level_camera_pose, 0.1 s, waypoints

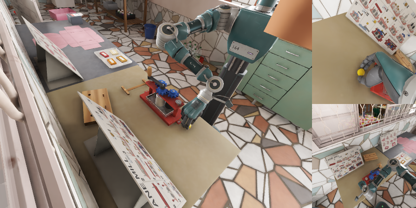R 228 571 448, 0 100 0, -79 0 -62, 27, tips 16 25 124, 24 67 126, 6 67 126, -10 40 66, -22 40 59. Base. Camera 592, 8 71 70, 99 -11 0
R557643362500600500421500438027t500500500i500500500m500500500r500500500l500500500 B500500500

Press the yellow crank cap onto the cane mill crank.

R557643362499600500421500438015t500505500i500492500m500492500r500500499 B501499500
